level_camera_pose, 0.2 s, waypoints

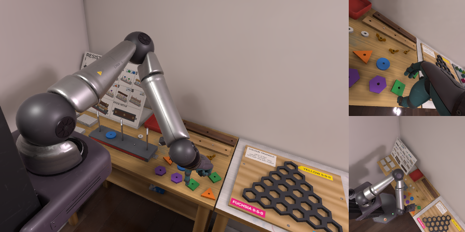R 126 651 573, 0 100 0, 68 0 73, 58, tips 15 10 124, 24 83 125, 6 83 125, -10 40 66, -21 40 59. Base. Camera 700, 5 56 83, 100 -8 0
R531663393500600500568500573058t500500500i500500500m500500500r500500500l500500500 B500500500

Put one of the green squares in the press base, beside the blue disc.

R531668393500600501569499572053t501505500i500498500m500498500r500500499l500500499
